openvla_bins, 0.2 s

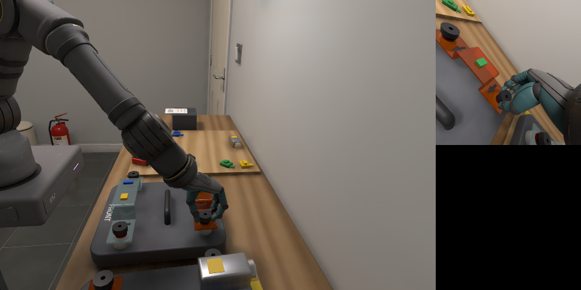R -27 145 538, -6 91 40, 95 -7 29, 17, tips 9 24 104, 22 53 105, 4 54 105. Base. Camera 424, 5 -91 -40

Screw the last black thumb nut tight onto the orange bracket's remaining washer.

128 130 128 125 186 154 6 128 128 128 128 128 128 128 128 128 128 128 128
